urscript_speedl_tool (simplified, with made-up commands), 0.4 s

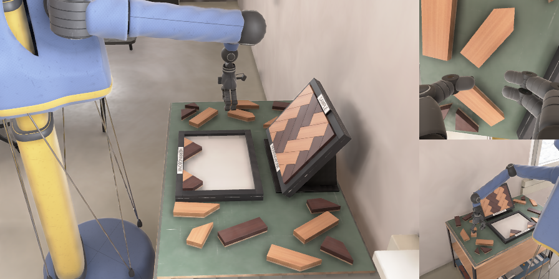R 82 1008 1806, -2 100 -1, 17 0 -98, 47, tips 0 -36 158, 15 34 160, -15 34 160. Base. Camera 1094, 0 55 83, 100 0 0

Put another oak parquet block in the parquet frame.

speedl(in_tool([0.149, -0.197, 0.011, 0.00, 0.00, 0.35]), a=5)
rq_move(175)
set_thumb([0.000, 0.000, 0.000])
set_index([0.000, 0.000, 0.000])
set_middle([0.000, 0.000, 0.000])
set_base([0.000, 0.000, 0.000])
